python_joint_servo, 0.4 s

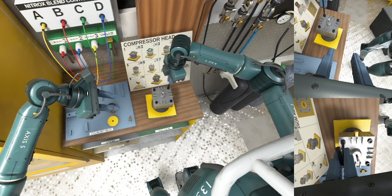R joints 88 13 -81 74 -94 98 147, 519 -30 205, 0 1 -100, -100 -7 0, 5. L joints 86 70 -68 104 -50 81 -53, 418 220 328, -1 -71 -71, -100 2 -1, 34. Torso joints 482. Base. Camera 190 168 807, 41 -11 -91, -26 -97 0
right.servo_j([1.543, 0.233, -1.408, 1.299, -1.632, 1.703, 2.561])
right.gripper.move(0.005)
left.servo_j([1.509, 1.213, -1.180, 1.816, -0.875, 1.420, -0.925])
left.gripper.move(0.034)
torso.move(0.482)
base.move(0.000, 0.000, 0.000)

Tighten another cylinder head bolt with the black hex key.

right.servo_j([1.543, 0.235, -1.407, 1.303, -1.633, 1.703, 2.651])
right.gripper.move(0.000)
left.servo_j([1.509, 1.213, -1.180, 1.815, -0.875, 1.421, -0.925])
